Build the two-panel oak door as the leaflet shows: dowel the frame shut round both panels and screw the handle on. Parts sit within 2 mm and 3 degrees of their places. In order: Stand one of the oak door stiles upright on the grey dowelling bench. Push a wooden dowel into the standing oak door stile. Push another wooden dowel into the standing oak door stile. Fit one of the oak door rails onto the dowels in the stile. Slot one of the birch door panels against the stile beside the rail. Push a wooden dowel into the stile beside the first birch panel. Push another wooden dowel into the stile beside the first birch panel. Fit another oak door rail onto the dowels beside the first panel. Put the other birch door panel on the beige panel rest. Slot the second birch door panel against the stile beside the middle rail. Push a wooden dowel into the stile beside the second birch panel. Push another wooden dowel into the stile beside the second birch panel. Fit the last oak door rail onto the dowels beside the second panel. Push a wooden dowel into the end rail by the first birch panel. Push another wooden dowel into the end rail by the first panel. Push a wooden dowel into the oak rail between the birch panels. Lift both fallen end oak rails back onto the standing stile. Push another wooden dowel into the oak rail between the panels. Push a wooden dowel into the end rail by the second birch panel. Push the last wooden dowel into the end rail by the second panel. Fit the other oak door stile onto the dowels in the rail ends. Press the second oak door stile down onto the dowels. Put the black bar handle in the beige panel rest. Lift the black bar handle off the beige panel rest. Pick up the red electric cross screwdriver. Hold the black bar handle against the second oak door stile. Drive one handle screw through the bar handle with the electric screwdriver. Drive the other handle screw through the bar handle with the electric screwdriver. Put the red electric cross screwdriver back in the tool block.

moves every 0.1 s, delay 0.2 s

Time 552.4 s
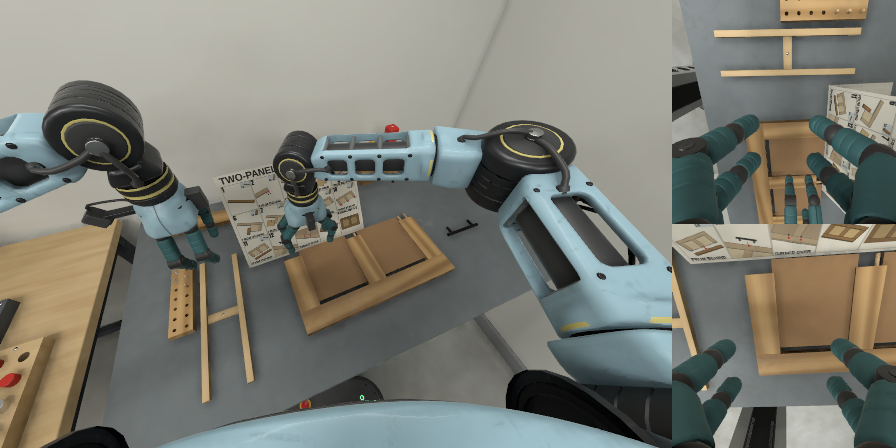C551 R487609328499600499594501534077t519453631i519547631m481547631r481453631e565545311 L444583305500600500466500594039t519528631i519472631m481472631r481528631e387543262

B524441510
B523444510
B520450509
B516457507
B512468505
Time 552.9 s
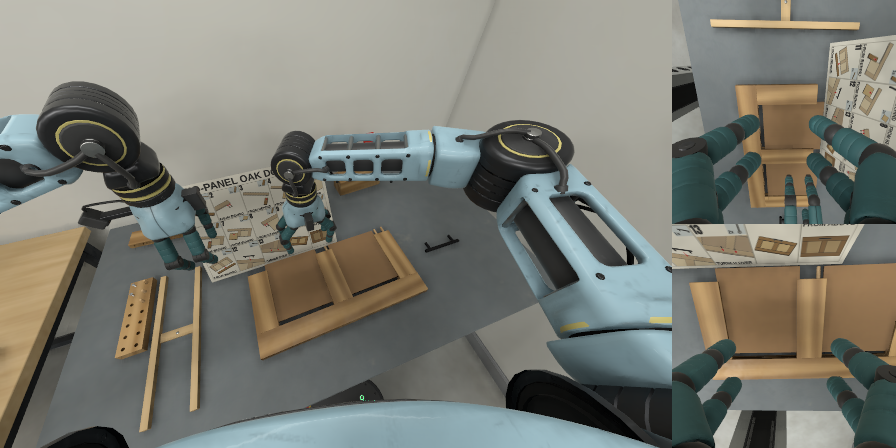C551 R486609328499600499594501534077t519453631i519547631m481547631r481453631e562545310 L443583304500600500466500594039t519528631i519472631m481472631r481528631e384543260

B508480503
hold
hold
hold
hold
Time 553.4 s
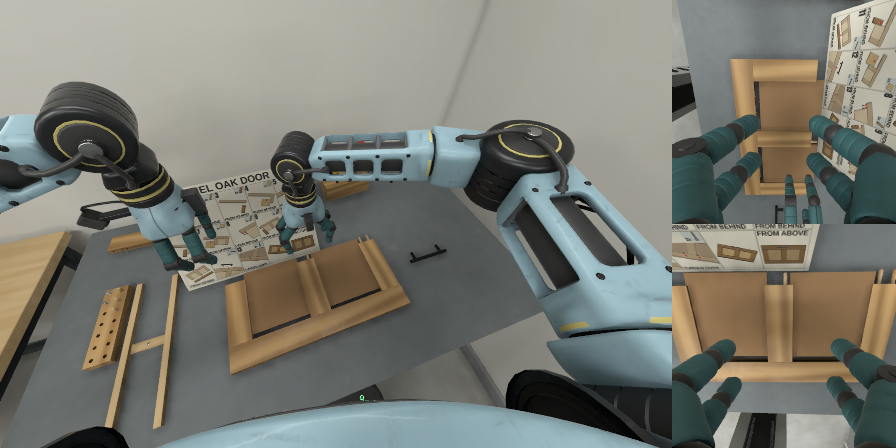C551 R485609327499600499594502534077t519453631i519547631m481547631r481453631e559545308 L442583304499600500466499594039t519528631i519472631m481472631r481528631e381543259

hold
hold
hold
hold
R500503498
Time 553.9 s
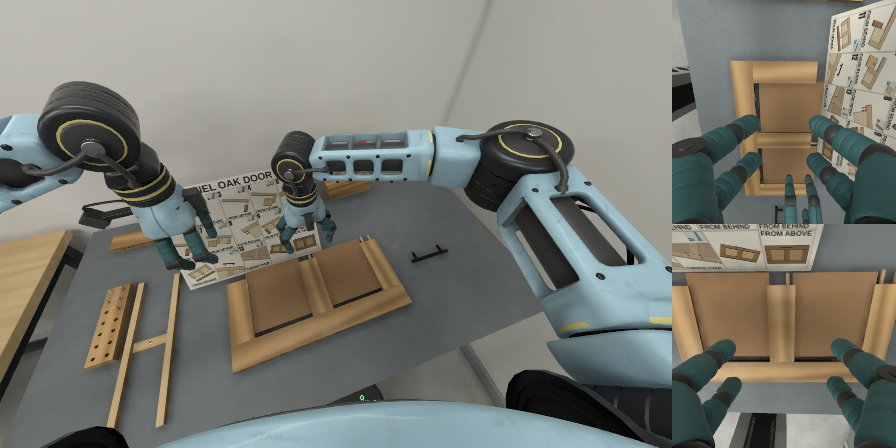C551 R486609328499600499594501534077t519453631i519547631m481547631r481453631e561545309 L443583304500600500466500594039t519528631i519472631m481472631r481528631e382543260

R500522498
R500544499
R499560499
R499566498
R498568498
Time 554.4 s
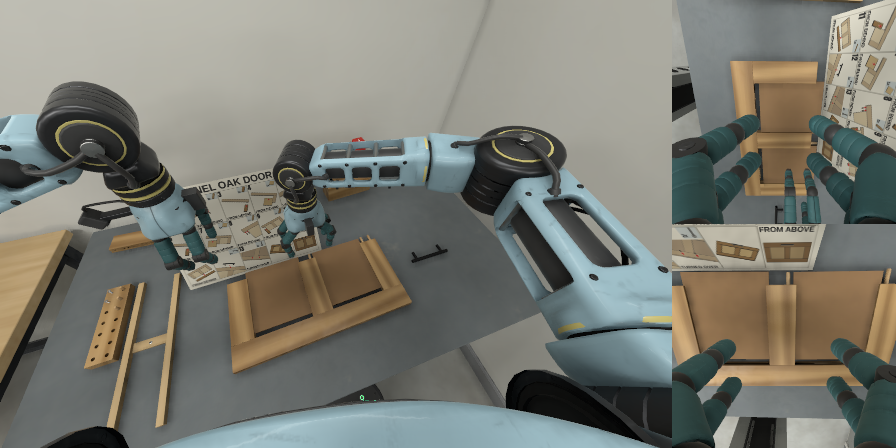C551 R486615328499600499594501534077t519453631i519547631m481547631r481453631e560548309 L443583304500600500466500594039t519528631i519472631m481472631r481528631e383543260

R498565497
R499546498
R501524498501499501500
hold
hold
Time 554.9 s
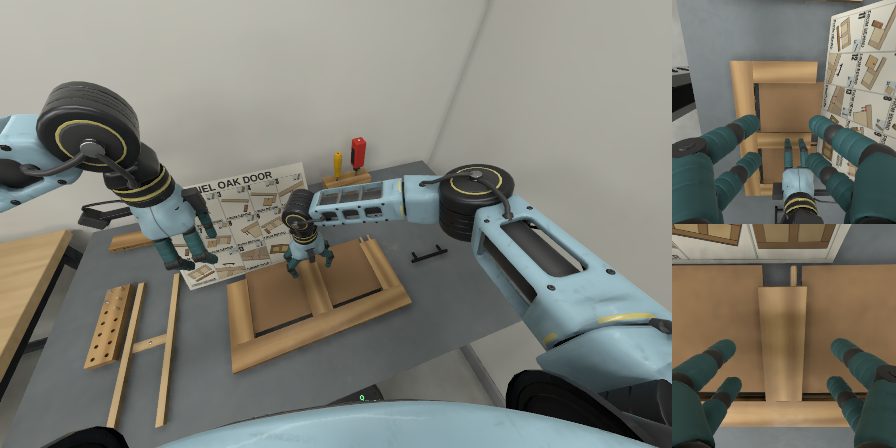C551 R485643327500600499594501534077t519453631i519547631m481547631r481453631e555562308 L443583304500600500466500594039t519528631i519472631m481472631r481528631e383543260

hold
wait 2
R500499499
hold
R499499499
hold
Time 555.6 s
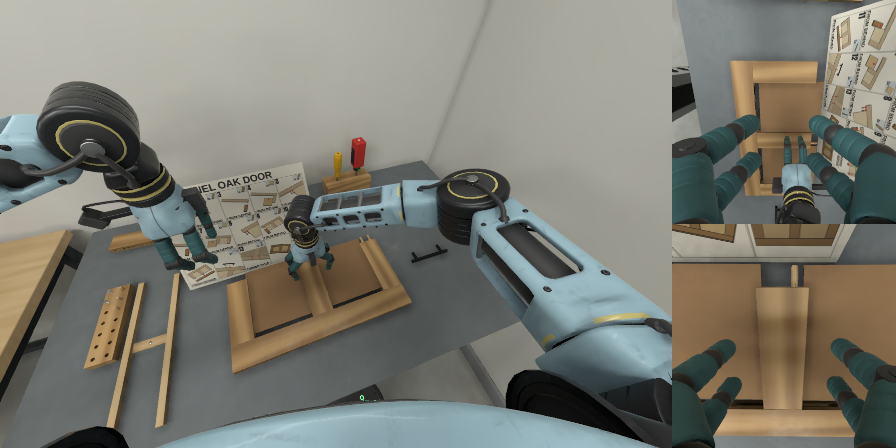C551 R485644327499600499594501535077t519453631i519547631m481547631r481453631e555563308 L443583304500600500466500594039t519528631i519472631m481472631r481528631e383543260

hold
hold
hold
R501511500
R501521501501501499500
R500529502
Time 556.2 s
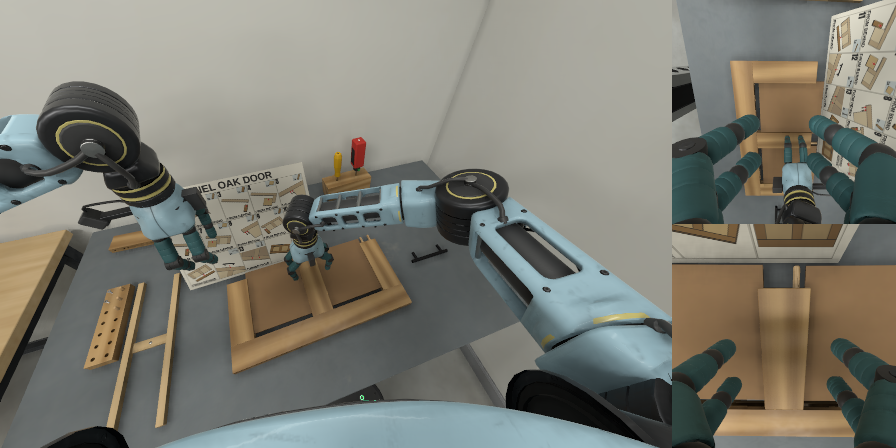C551 R484644327499600499594501535077t519453631i519547631m481547631r481453631e554563308 L443583304500600500466500594039t519528631i519472631m481472631r481528631e383543260

R500529502
R500526501
R500522500
R501517500
R501511499
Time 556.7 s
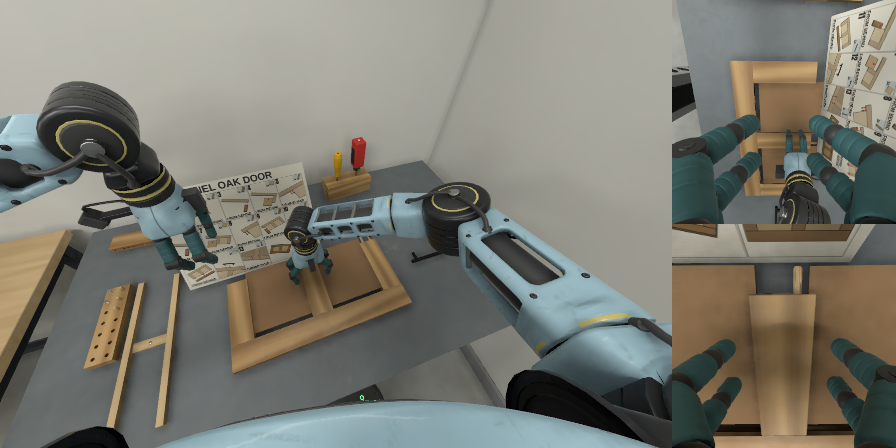C551 R484654328500600500594500534077t519453631i519547631m481547631r481453631e551568306 L443583304500600500466500594039t519528631i519472631m481472631r481528631e383543260

R501506499
hold
hold
Rr500499500
hold
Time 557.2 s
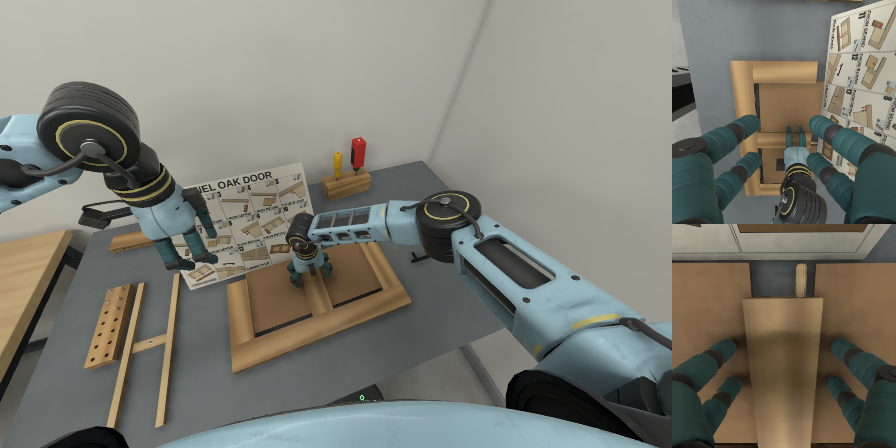C551 R484659328500600500594500534077t519453631i519547631m481547631r481454631e549571305 L443583304500600500466500594039t519528631i519472631m481472631r481528631e383543260

hold
Rt500505500i500496500m500495500r500505500
hold
Rt500505500m500495500
Rt500505500i500495500m500495500r500505500
Rt500505500m500495500r500505500
Rt500505500i500495500m500495500r500505500
Rt500505500i500495500m500495500r500505500
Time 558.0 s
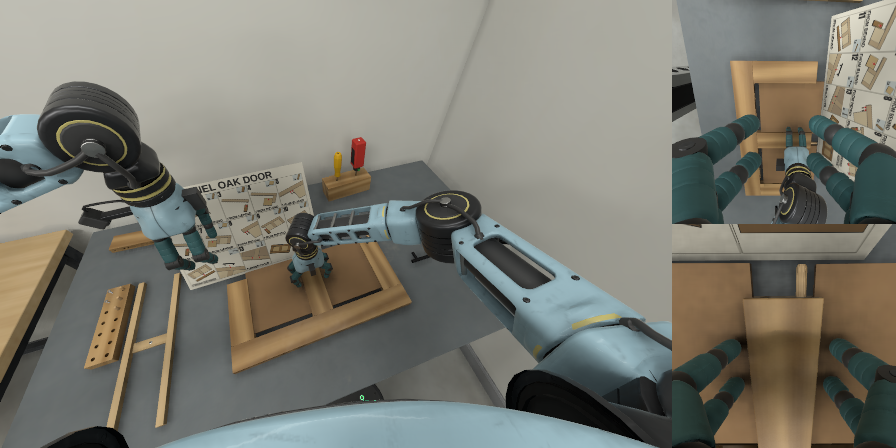C551 R484659328500600500594500534071t519458631i519545631m481543631r481456631e549571305 L443583304500600500466500594039t519528631i519472631m481472631r481528631e383543260

Rt500505500i500495500m500495500r500505500
Rt500505500i500495500m500495500r500505500
Rt500505500i500495500m500500501r500505500
Rt500500501i500495500m500501500r500505500
Ri500495500r500505500
Rt500499500i500495500r500500501
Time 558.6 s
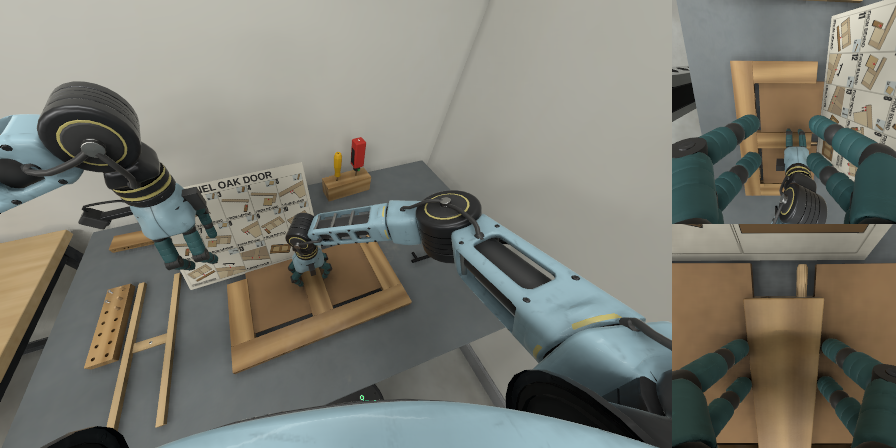C551 R484659328500600500594500534058t519464631i519538631m481538631r481463631e549571305 L443583304500600500466500594039t519528631i519472631m481472631r481528631e383543260

Rt500507499i500491499m500490499r500509499
Rt500519496i500473494m500471494r500528493
Rt500530491i500459485m500457485r500544483
Rt500524493i500465489m500467490r500536488
Rt500519495i500472490m500473491r500528490
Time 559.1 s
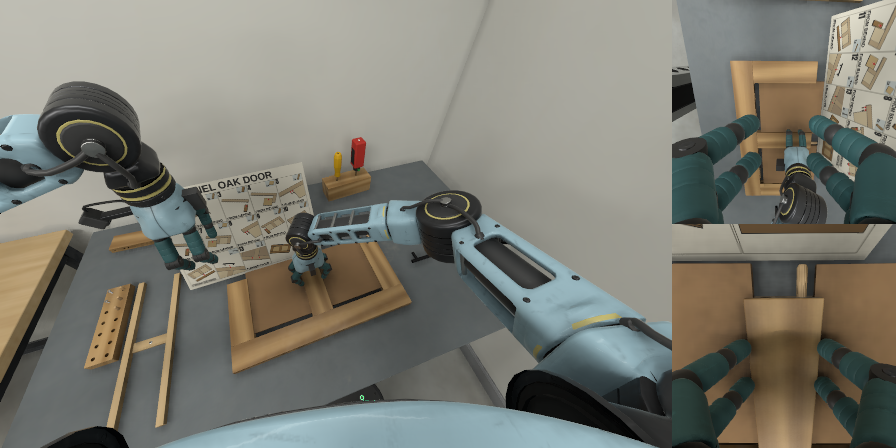C551 R484659329500600500594500534049t519468630i519534631m481534630r481467630e549571305 L443583304500600500466500594039t519528631i519472631m481472631r481528631e383543260

Ri500470489m500471490r500530489
Rt500521494i500469488m500470489r500531488
Ri500468487m500469488r500532487
Rt500522493i500467487m500467488r500533487
R502504499i500466487
R502499499t500517496i500474492m500474492r500526492
R502493499t500506500i500489499m500490499r500510499
R502487499t500498501i500501501m500501501r500498501
R502483499t500497501i500503501m500503501r500497501
